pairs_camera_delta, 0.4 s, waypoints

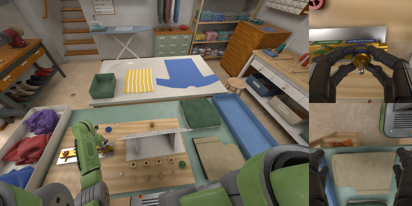R 486 397 538, 0 65 76, -99 8 -7, 126, tips 18 -74 147, 18 74 147, -18 74 147, -18 -74 147. L -359 294 757, 0 65 76, 100 -6 5, 20, tips 19 18 146, 18 -18 146, -18 -14 145, -18 16 147. Base. Camera 853, 0 -65 -76

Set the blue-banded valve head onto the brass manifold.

R: position x=+0 y=-1 z=+0 index index_x=+0 index_y=+0 index_z=+0 middle middle_x=+0 middle_y=+0 middle_z=+0 ring ring_x=+0 ring_y=+0 ring_z=+0 | L: position x=-2 y=-1 z=+1 rotation rx=-0.1 ry=-28.7 rz=-33.6 grip=+13 thumb thumb_x=-1 thumb_y=+7 thumb_z=+0 index index_x=+0 index_y=-6 index_z=+1 middle middle_x=+0 middle_y=-11 middle_z=+2 ring ring_x=+0 ring_y=+12 ring_z=+0 | base forward=+0 left=+0 turn_left=+0.0
